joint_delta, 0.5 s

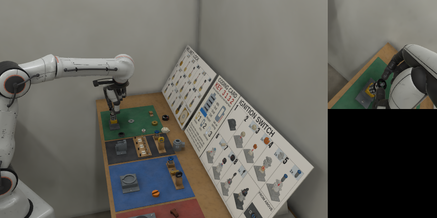R joints 13 14 89 13 86 -113, 613 13 78, -2 -1 -100, 42 91 -1, 11, tips 24 42 154, 25 88 157, 9 62 97, -14 58 86, -30 57 78. Torso joints 329. Base. Camera -207 -997 800, 66 57 -49, 64 -76 -1

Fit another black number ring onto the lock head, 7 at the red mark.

R500497513508489496496t500502499i500497499m500500500r500500500l501500500 B500500500
